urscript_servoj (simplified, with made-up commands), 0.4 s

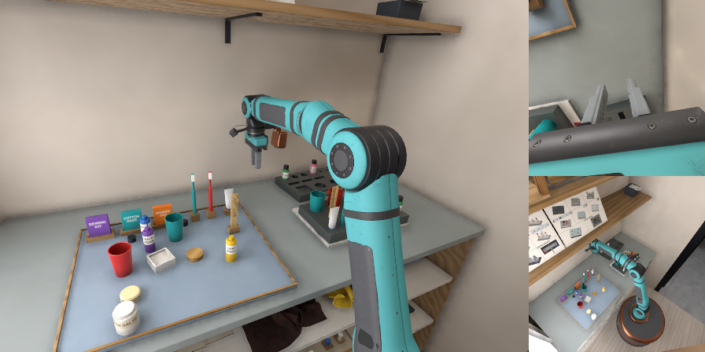R joints 1 18 78 -3 84 91, 838 -19 136, 0 -5 -100, 100 -2 0, 31. Camera -88 405 557, 81 -41 -42, -43 -90 5
servoj([0.0097, 0.3069, 1.3630, -0.0521, 1.4656, 1.5828])
rq_move(184)

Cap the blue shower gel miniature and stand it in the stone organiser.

servoj([-0.1577, 0.2818, 1.3944, -0.0720, 1.4632, 1.6059])
